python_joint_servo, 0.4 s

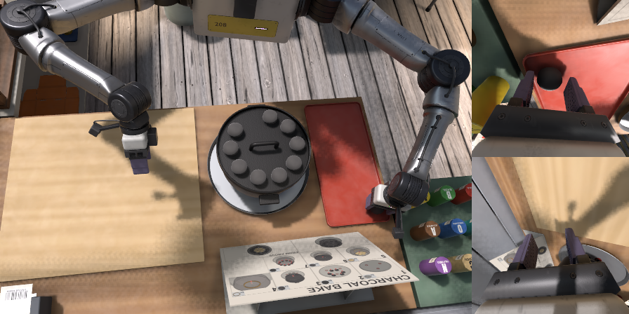R joints 101 54 -97 118 -110 71 -32, 546 -229 199, 52 9 -85, -83 -14 -53, 50. L joints 91 60 -107 81 93 -75 11, 561 459 39, 0 0 -100, -17 -99 0, 54. Torso joints 424. Base. Camera 859 -19 1075, -37 3 -93, -7 100 6
right.servo_j([1.768, 0.947, -1.687, 2.055, -1.917, 1.234, -0.555])
right.gripper.move(0.050)
left.servo_j([1.591, 1.039, -1.862, 1.413, 1.622, -1.303, 0.198])
left.gripper.move(0.054)
torso.move(0.424)
base.move(0.000, 0.000, 0.000)

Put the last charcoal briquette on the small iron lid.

left.servo_j([1.570, 1.033, -1.862, 1.402, 1.617, -1.285, 0.186])
left.gripper.move(0.014)
